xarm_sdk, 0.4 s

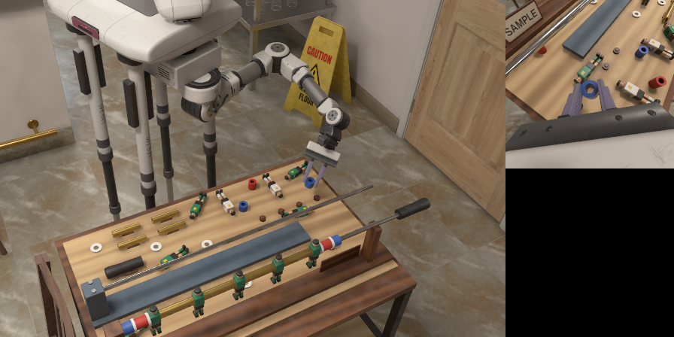R 640 101 104, 13 -71 -69, -90 -37 21, 28. Base. Camera 1338 -1047 1371, -47 57 -68, 75 66 4
arm.set_servo_cartesian([639.9, 100.9, 103.6, 162.9, -44.0, -55.5])
arm.set_gripper_position(217)
base.move(0.0, 0.0, 0.0)

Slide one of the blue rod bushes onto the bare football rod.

arm.set_servo_cartesian([679.6, 140.2, 118.7, 136.9, -30.7, -16.7])
arm.set_gripper_position(0)
base.move(0.0, -0.1, 0.0)
